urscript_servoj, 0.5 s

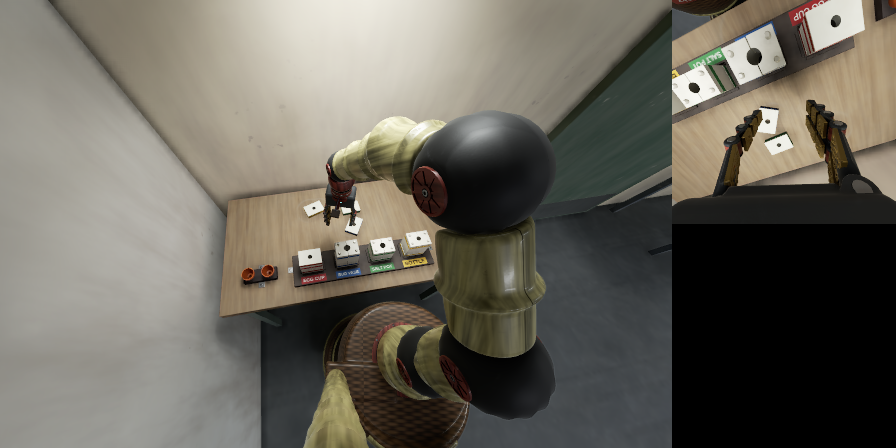R joints -25 2 33 104 1 42 31, 464 202 1002, -1 1 -100, 12 99 0, 72. Torso joints 249. Camera 42 197 1723, 49 2 -87, 5 -100 0
servoj([-0.4281, 0.0391, 0.5685, 1.8082, 0.0140, 0.7285, 0.5410])
rq_move(117)
set_torso([0.249])

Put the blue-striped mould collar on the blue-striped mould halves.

servoj([-0.2801, 0.2194, 0.6146, 1.6857, -0.0026, 0.6171, 0.5884])
